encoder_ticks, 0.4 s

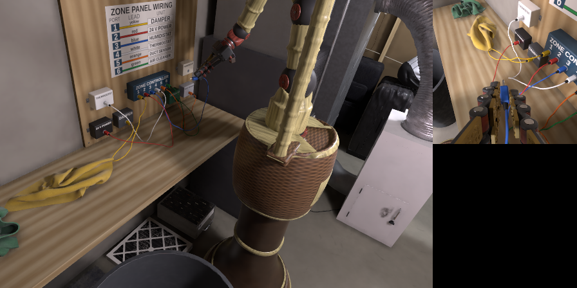R joints 34 11 26 111 -121 -59 38, 508 -71 1208, 32 67 -67, 90 -44 -1, 13. Torso joints 421. Base. Camera -228 1006 1738, 39 -72 -58, -83 -55 12
2430,2168,2349,3314,673,1378,2478,13,421,0,0,2048

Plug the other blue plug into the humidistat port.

2518,2184,2366,3305,764,1444,2480,0,421,0,0,2048
